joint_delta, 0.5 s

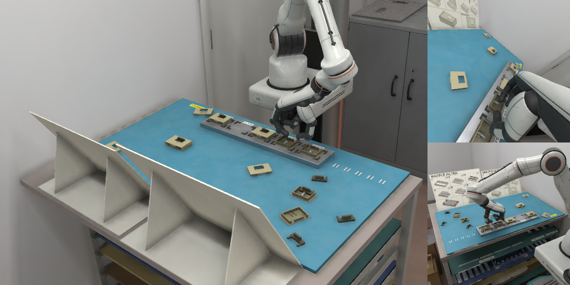R joints -49 29 93 -59 104 110, 471 303 59, 1 0 -100, 8 -100 0, 13, tips 24 42 155, 25 91 157, 9 62 105, -14 57 94, -30 55 85. Torso joints 427. Base. Camera 1700 1137 904, -63 -60 -50, -66 75 -7

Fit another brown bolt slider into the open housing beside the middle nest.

R460679221419552329500t500500500i500500500m500500500r500500500l500500499 B500500500
